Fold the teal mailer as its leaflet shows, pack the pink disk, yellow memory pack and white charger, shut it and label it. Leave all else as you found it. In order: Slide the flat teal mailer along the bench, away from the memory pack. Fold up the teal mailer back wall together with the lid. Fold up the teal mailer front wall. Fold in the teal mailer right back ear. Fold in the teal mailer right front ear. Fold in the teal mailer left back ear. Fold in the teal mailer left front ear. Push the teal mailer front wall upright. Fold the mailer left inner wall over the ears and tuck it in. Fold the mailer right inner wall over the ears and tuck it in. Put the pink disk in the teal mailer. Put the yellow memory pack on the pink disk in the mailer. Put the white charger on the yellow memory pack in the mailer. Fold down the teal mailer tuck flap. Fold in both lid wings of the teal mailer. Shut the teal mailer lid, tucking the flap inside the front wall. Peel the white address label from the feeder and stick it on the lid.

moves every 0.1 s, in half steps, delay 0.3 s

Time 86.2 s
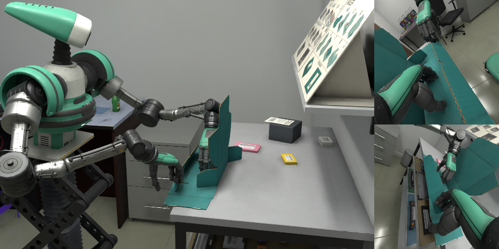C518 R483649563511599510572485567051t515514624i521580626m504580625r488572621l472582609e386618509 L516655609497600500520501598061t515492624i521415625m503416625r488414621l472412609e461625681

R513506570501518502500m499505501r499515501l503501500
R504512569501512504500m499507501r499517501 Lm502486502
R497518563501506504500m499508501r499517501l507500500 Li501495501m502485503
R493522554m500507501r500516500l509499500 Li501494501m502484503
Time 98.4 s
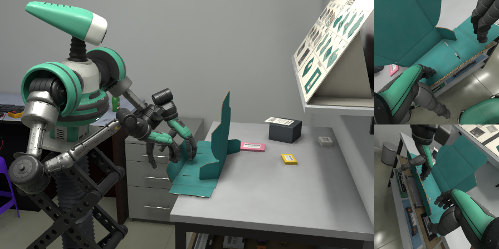C518 R478639580512599507585486551052t515513624i521580626m504581625r487581621l472583609e383631537 L490649625477597506406476523096t515512623i521394624m504393625r487393622l472395602e459635702

R501498497t500501500i500499500m500499500 L504492499t500496501m500501500
R515492483503494497500t500506500i500494500m500494500r500494500l500495500 L523464499500506500500t500490501i500506501m500507500r500506500l500504503
R531486469508486493500t500512500i500488500m500488500r500488500l500489500 L543434500500512500500t500485501i500511501m500512500r500512500l500509505e541462488
R538484459509484490500t500512500i500488500m500488500r500488500l500489500 L549426500500518500500t500486501i500512501m500512500r500512500e553444498
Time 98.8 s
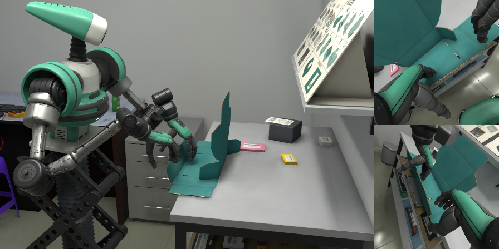C518 R478639580512599507585486551052t515513624i521580626m504581625r487581621l472583609e383634540 L490649625477597506406476523096t515512623i521394624m504393625r487393622l472395602e459636702

R538482459509484490500t501508499i500496499m500498499r500494500 L546436501497524499500t500489500i500512500m500512500r500512500l500508504e552436518
R536482460509486490500t500499500i500498500m500498500l500499500 L535462506495536498500t500495500i500510500m500510500r500510500l500509503e534452538
R535484463509486490500t500500499i500498500m500499500r500498500l500498500 L523488510492548497500t500497500i500504500m500505500r500505500l500504502e513476544
R537490468509484490500t501512497i500491498m500494499r500498500 L519502510490556497500t500498500m499500500r500504500l500504501
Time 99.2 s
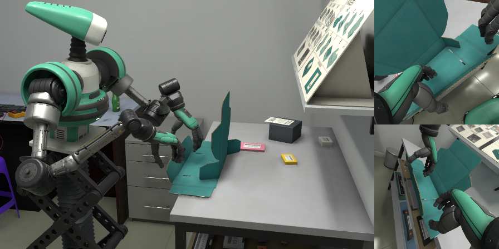C518 R485636574516598513579479558030t515524624i521569626m504569625r487570621l472572609e388632539 L498636625477597508409476533076t516497625i521406626m504405625r487405622l472404607e470625701

R538496472509484490500t500501500i500499500m500498500 L519502510490556497500t500492500i500501500m500501500
R538504476509484490500t500504500i500498500m500498500 L521502509490556495500t499499500m500502500
R536512482509486490500t499495502i500504501m500501501 L519504510490556495500t500496500i500503500
R536520488507486491500 L520502512490556497500t500503500i500501500
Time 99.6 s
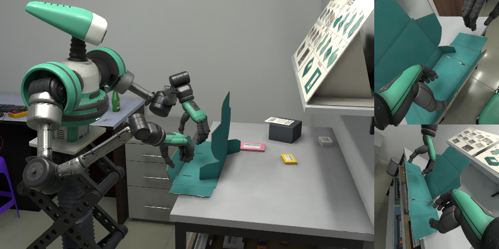C518 R493633567521595523570469565020t515530623i521564624m504567625r487568621l472570609e395632539 L504633627482598510427480565065t516492625i521412626m504412625r487413622l472411609e471621710

R536528492508484493500 L520502512490556497500
R537532496510484492500t500499500 L521502511490556497500
R536534499509486490500 L521504509492556497500
R533532502507488491500 L519504510491556495500
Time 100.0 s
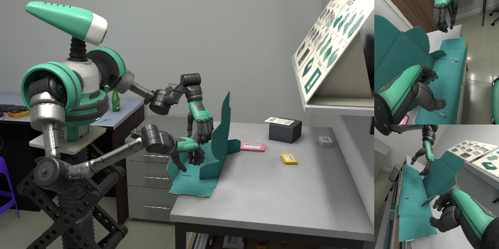C518 R501636563524592531560460570025t515527624i521567625m504567625r487568621l472570609e403632541 L509634629488599509460487591060t515490625i521415626m504414625r487414622l472412609e471620713

R529528504506490493500 L519506510490556495500
R521526509504492494500 L519518510492546497500
R515522516 L516536507495534498500
R512518519 L510558503497520499500
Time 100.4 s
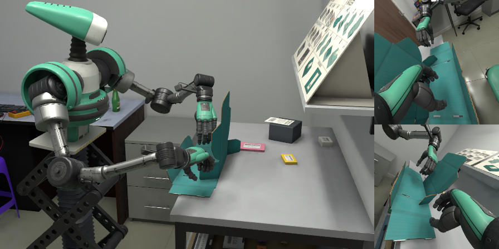C518 R509643564526588540549452573026t515526624i521567625m504567626r487568621l472570609e410632545 L513635631493600505501495600062t515491625i521415626m504414625r487414622l472412609e472618712

R508516520500500500500 L508572499
R506516521 L510568498
R506516521 L510556498
R506516521 L506542498
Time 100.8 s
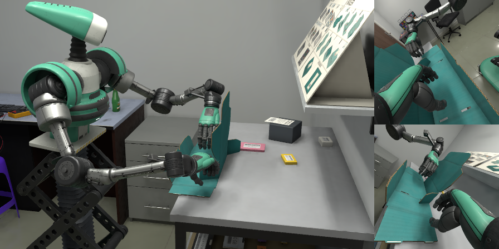C518 R512648567527587542546450573026t515526624i521567625m504567626r487568621l472570609e413633548 L516644632495600503523498597062t515491625i521415626m504414625r487414622l472412609e471621710

R505514519 L502528499
R503508512 L500514500
hold
R503502501 Lt500501500
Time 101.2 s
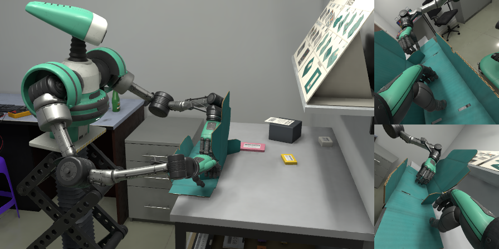C518 R513651571527587542546450573026t515526624i521567625m504567626r487568621l472570609e413634550 L518655631495600503522498597062t515491625i521415626m504414625r487414622l472412609e470623709

hold
R501500504500502500500 Lm499499502
R493500520500512500500 Li501499500m499498502
R484502541500524500500
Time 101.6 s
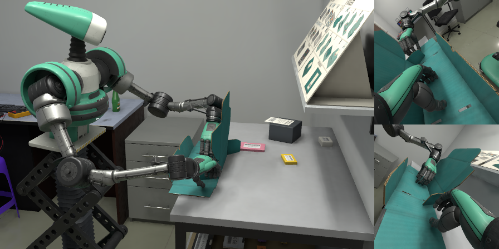C518 R514652573527587542546450573026t515526624i521567625m504567626r487568621l472570609e413635551 L518655631496600502523499597061t515492624i521415625m504415624r487414622l472412609e470623709

R481500550500534500500
R484500553500540500500
R490500556499542503500 Li499500500m499497502
R497500557499542503500e458530540
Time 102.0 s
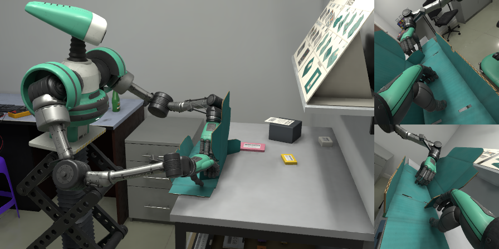C518 R512653579532587538555450567026t515526624i521567625m504567626r487568621l472570609e404640553 L518655631496600501523500597062t515492625i521414625m504416625r487414622l472412609e470623709

R505498556500542500500e473530556
R512500553500540500500e488530567 Lm500496502
R518500547499536503500e500524571
R522500539499532503500m500501500e508516559
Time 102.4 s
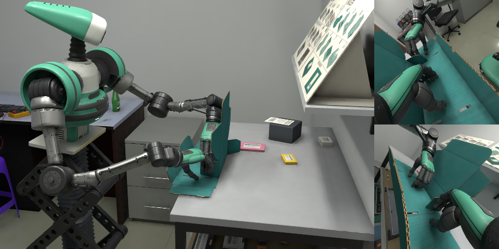C518 R510652590541587526574452547026t515526624i521567625m504567626r487568621l472570609e394647561 L518655631496600501523500597062t515492625i521414625m504416625r487414622l472412609e470623709

R521500532499528503500e511510545 Lm499496502
R521502526499526503500e514506535 Lm499496502
R515502516498516501500e510504520
Rm500502500 Lm499495502
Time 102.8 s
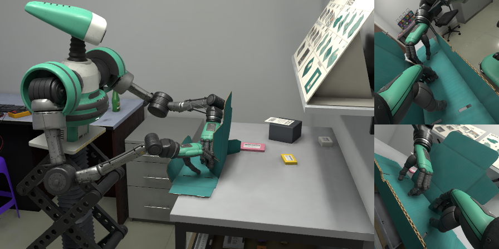C518 R513652598545588516583452528025t515526624i521567625m504566625r487568621l472570609e394650572 L518655631496600501522500597062t515492625i521414625m504415625r487414622l472412609e470623709

hold
hold
hold
hold
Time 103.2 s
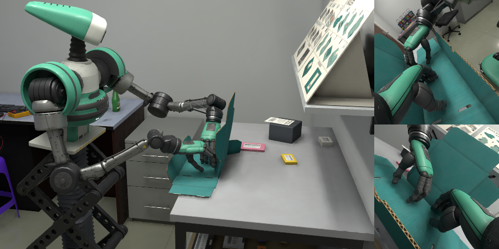C518 R516652602546588509586453519026t515526624i521567625m504567625r487568621l472570609e396651577 L518655631496600501523500597062t515492625i521414625m504415625r487414622l472412609e470623709

hold
R503502497 Lm499495501
hold
Lm499494501
hold
Rm500501501
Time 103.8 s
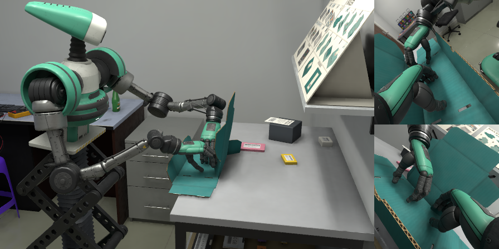C518 R516652601546588509586453519026t515526624i521567625m504568625r487568621l472570609e396651576 L518655631496600501523500597063t515492625i521414625m504415625r487414622l472412609e470623709

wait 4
Rm500499500 Lm500494502
hold
hold
hold
R491488482500484500500m500501499 Lm499494502
R478474466502468499500
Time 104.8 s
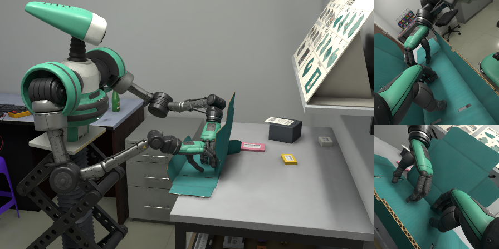C518 R516652601546588509586453519026t515526624i521567625m504567626r487568621l472570609e396651576 L518655631496600501522500597063t515492625i521414625m504414625r487414622l472412609e470623709

R472456455502466499500
R470444456502468499500 Lm499495502
R466438462500470500500
R459442467499472503500
